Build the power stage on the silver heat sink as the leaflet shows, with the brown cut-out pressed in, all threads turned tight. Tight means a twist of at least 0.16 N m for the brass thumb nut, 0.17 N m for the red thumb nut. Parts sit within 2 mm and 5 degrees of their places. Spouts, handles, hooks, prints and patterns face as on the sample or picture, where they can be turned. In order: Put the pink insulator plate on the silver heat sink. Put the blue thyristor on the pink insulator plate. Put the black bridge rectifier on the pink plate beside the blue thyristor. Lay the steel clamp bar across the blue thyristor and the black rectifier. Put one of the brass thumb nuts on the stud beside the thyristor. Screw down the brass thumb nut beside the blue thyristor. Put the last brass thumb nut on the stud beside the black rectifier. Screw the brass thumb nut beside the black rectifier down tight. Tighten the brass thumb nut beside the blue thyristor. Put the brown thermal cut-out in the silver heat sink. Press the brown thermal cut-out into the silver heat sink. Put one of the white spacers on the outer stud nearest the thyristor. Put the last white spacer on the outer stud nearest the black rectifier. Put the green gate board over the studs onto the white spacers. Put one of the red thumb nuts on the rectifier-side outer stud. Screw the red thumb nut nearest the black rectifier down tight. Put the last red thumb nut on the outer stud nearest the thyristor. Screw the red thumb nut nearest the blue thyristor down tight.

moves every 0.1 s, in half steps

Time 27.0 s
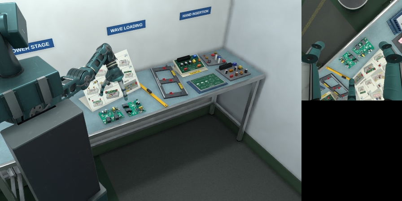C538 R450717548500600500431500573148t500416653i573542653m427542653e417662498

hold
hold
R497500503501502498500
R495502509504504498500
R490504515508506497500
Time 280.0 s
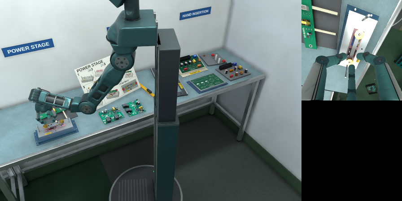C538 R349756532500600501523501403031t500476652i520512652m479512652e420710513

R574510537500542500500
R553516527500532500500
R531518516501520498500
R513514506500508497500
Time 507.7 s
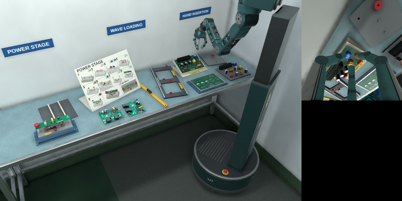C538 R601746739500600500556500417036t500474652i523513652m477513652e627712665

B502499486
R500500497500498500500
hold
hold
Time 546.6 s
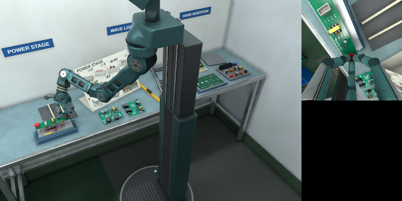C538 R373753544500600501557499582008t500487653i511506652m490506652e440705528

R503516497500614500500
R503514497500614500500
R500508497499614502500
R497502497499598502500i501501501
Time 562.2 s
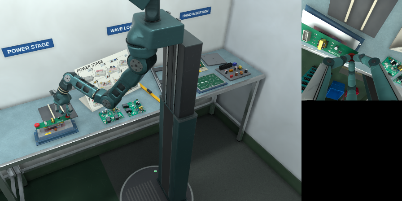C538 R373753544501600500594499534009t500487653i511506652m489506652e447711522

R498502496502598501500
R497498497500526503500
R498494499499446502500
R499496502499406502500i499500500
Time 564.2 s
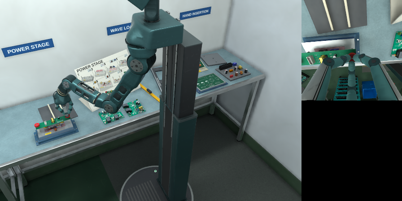C538 R373753544500600500599500487010t500487653i512507653m489506653e449714518

R502496501500424500500i499500500
R500498503500406500500
R499500502499400502500
R497500500499400502500
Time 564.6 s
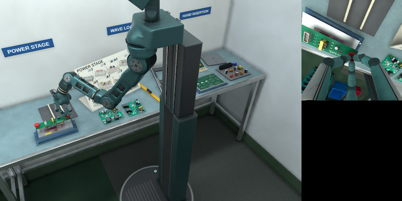C538 R373753544501600500588499548009t500487653i511506653m489507653e445710523

R497500500500400500500
R499500502500400500500
R499498502499408502500
R500498500499442502500
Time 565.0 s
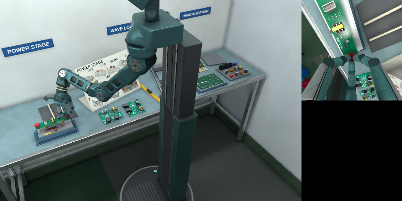C538 R373753544500600500534500594009t500488653i511506653m489507653e437702530

hold
R500500500
hold
Rt500497500i502501500m498501500
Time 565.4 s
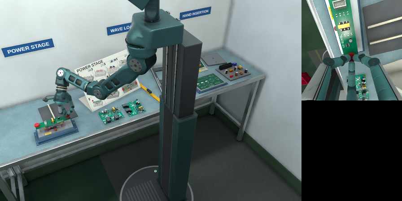C538 R373752544499600500525500597009t500488653i511506653m489507653e435700530

Rt500492500i507504500m493504500
Rt500488500i511506500m490506500
hold
Rm495503500
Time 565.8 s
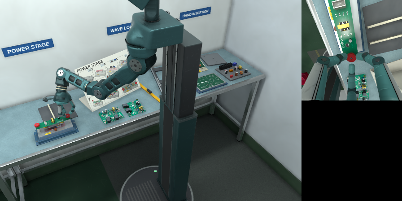C538 R372752544500600500525500597027t500478653i519511653m482511653e435700530

hold
hold
R500508500
R500516500500498500500
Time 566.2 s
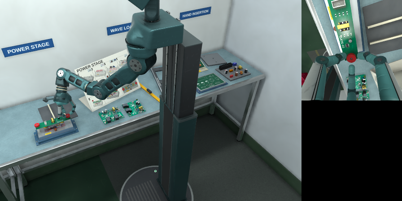C538 R372754544500600500525500597034t500475652i522513653m478513653e435700530

R500518500
R500516500
R500510500
hold
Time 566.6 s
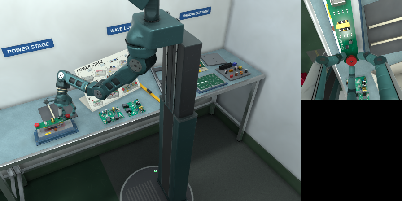C538 R372756544500600500524500597034t500475652i522513653m478513653e435700530

R500500500
hold
Rt500503500i497498500m503498500
Rt500505500i495497500m505497500
Rt500505500i495497500
Rt500505500i495497500m501500500
Rt500504498i495497497m506496497
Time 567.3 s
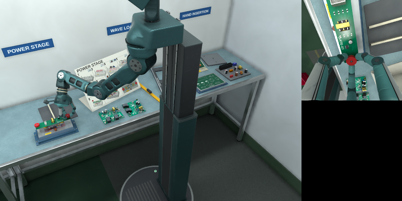C538 R373756544500600500524500597026t500479653i518510653m481511653e435700530

Rt500510495i488493493m515491492
Rt500515492i482490489m522488488
Rt500517491i481489488m523487486
R500498500500506500500i480489488m524486486
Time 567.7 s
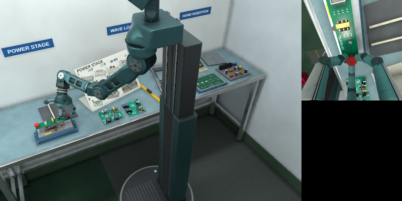C538 R373757544500600500524500597021t500481652i515509651m482510652e435700530

R500498500500534500500
R500498500500562500500
R501498498500576500500m524486485
R501498498500580500500
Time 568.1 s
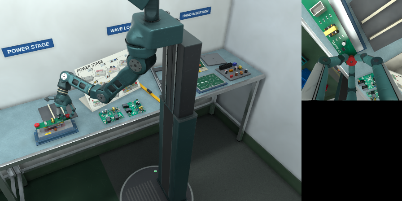C538 R373757544500600500559500581021t500482651i514508651m482510652e441706527

R501498498500580500500
R500498500502580501500
R500498497502580501500t500519490i477488485m527484482
R500498497502580501500t500518491i479488487m526485484
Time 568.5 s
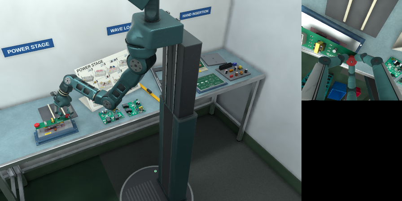C538 R373757544500600500594500534020t500482651i514508651m482510652e447712522

R500498497500580500500i479489487
R500498497500574500500t500520489i476487484m528484481
R500498497502546501500t500522488i473485481m531482478
R498498499502518501500t500523487i472485480m532481477
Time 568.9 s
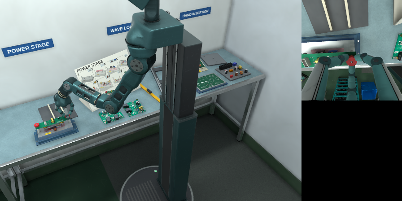C538 R373757544500600500599500486020t500482651i514508651m482510652e450714517

R498498499500504500500i472485480
Ri472485480m533481476
Rt500517491i478488486m526485484
Rt500506497i492496496m509495496
Rt500499500i501500500m499500500
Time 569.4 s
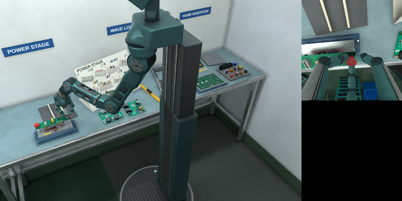C538 R373757544500600500599500484022t500482651i515509651m482511652e450714517

Rt500499500
Rt500499500i501501500m499501500
Rt500498500i501501500m499501500
Rt500497499i502501499m498501499
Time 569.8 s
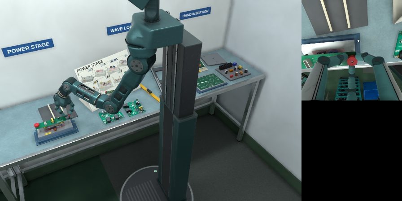C538 R372756544500600500599500484027t500479651i518510652m480512653e450714517

R501500498t500498500
hold
hold
R500500500500492500500i501501500
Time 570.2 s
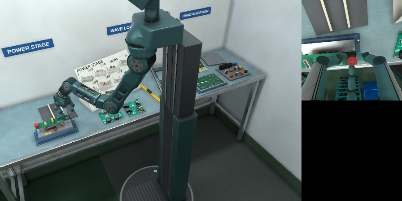C538 R372756544500600500599500485029t500478651i519511651m478513652e450714517

R500498500500458500500t500498501i502501501
R500496500498422499500i502501501m500500501
R502496501498404499500t500498501i502501501
R502500501500402500500t500498500
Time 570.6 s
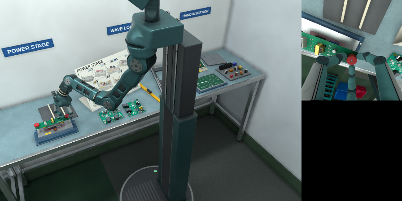C538 R373756544501600500592499540033t500476652i521512652m478513653e447712521

R499500502499400502500
R499500502499400502500
R499500502500400500500
R500502500500408500500
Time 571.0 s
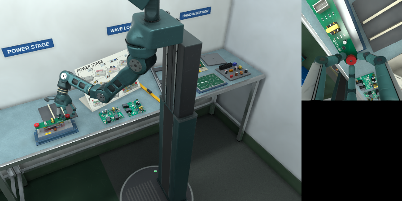C538 R373756544500600501541500591034t500475652i521512652m478513653e439704528

R498502499500442500500
hold
hold
hold
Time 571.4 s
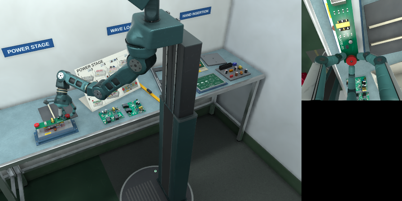C538 R373757544500600501524500597034t500475652i521512652m478513653e435700530

hold
Rt500502500i498499500m503498499
Rt500504500i496498500m505497499
Rt500504500m505497500
Rt500504500i496498500m504498500
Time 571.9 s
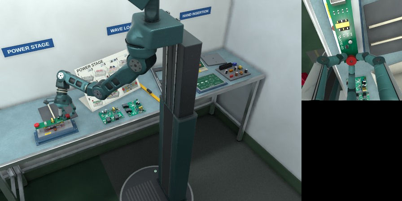C538 R372757544500600501525499597027t500478652i518511652m481511652e435700530

Rt500504500i496498500m499500500
Rt500501500i499500500m502499499
R500500500t500509496i489494494m513492493
Rt500515492i481489488m522487487
R500500500500504500500t500517491i478488486m524486486
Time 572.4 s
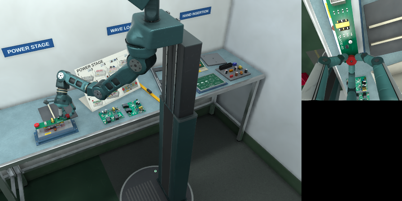C538 R373757544500600501525499597021t500481652i516509651m483510652e436700530

R500498500500532500500
R502498501500564500500
R500498500499578502500t500519490i476487485m526485483
R500498500499580502500t500522488i474485482m528484481
